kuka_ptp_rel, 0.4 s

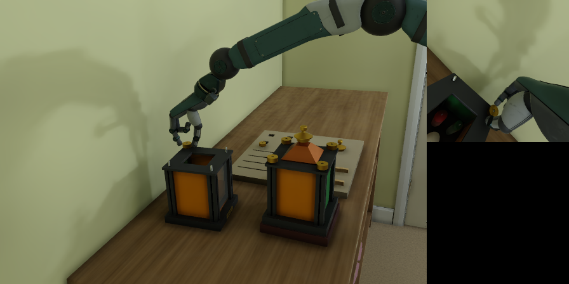R joints 42 62 53 29 0, 640 -504 954, 0 0 -100, 74 -67 0, 15, tips 16 25 124, 15 68 126, 6 43 73. Torso joints 662. Base. Camera 910 433 1353, -32 -87 -38, -93 37 -6

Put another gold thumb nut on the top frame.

PTP_REL {A1 0.52, A2 -3.48, A3 2.70, A4 0.76, A5 -0.01}
GRIP(21.6)
SET_thumb({thumb_x -0.4, thumb_y -5.0, thumb_z 0.1})
SET_index({index_x 0.0, index_y 6.4, index_z 0.1})
SET_middle({middle_x 0.3, middle_y 1.1, middle_z 1.3})
